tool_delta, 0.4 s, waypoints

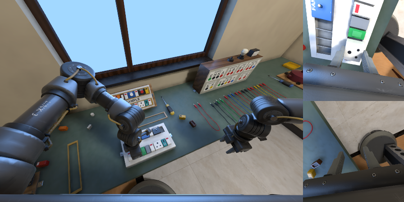R 386 584 212, 0 100 0, 11 0 -99, 50. L -83 618 195, 1 100 0, 37 0 -93, 43. Base. Head 0 48. Camera 705, 0 74 67, 100 0 0

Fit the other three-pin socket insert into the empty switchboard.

R499500500500500500500 L498500526500502500490 B500500500 E500500
